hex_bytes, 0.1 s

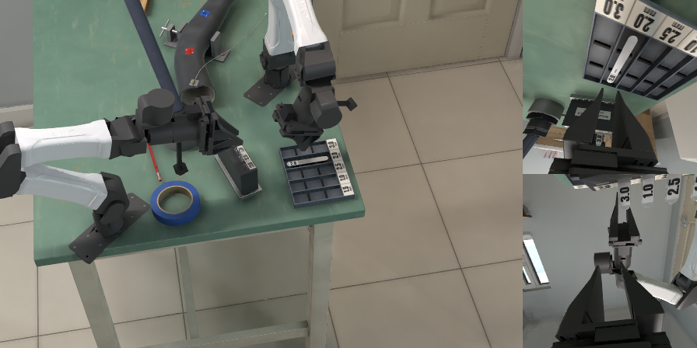R -87 1398 1256, 95 17 28, -30 11 95, 30. L 62 1515 1340, -37 92 -10, 33 3 -94, 20. Camera 2385, -2 77 64, 100 2 0

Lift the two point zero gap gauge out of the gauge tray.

8068018048008008009937F28028618107EE890BC5
